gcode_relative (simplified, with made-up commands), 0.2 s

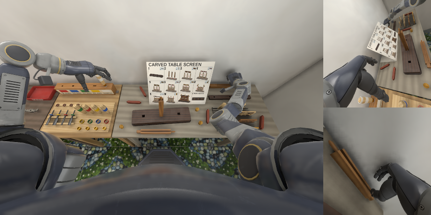R 661 -533 70, 34 -44 -83, 94 17 30, 32, tips 15 23 124, 24 71 125, 6 69 125, -10 41 66, -21 39 59. L 441 308 309, 5 -7 -100, -56 83 -9, 96, tips 15 12 123, 23 -106 124, 6 -106 125, -10 -40 66, -21 -39 59. Base. Head 0 62. Camera 96 1 714, 47 0 -88, 0 -100 0

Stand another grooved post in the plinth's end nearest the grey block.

T1 G91 G1 X0.0 Y0.0 Z0.0 A0.0 B0.0 C0.0 S33.3
T1 M100 (middle) -0.2 1.3 0.8
T2 G91 G1 X0.3 Y0.1 Z-0.2
